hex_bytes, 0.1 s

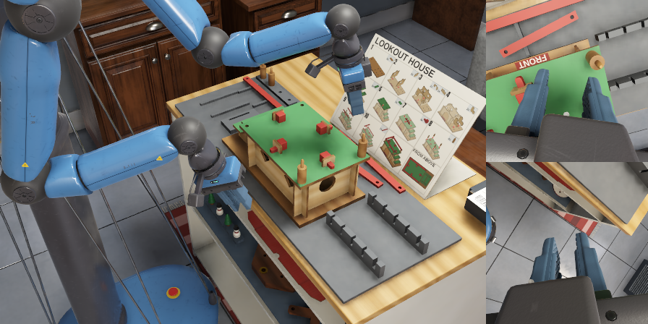R -44 854 871, 42 90 8, 89 -40 -21, 20. L 237 782 1123, 21 98 1, 3 0 -100, 38. Base. Camera 1063, -3 65 76, 100 5 0

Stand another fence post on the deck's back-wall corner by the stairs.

800800800800800800CA77956DE84780A80B7AF99C800800800
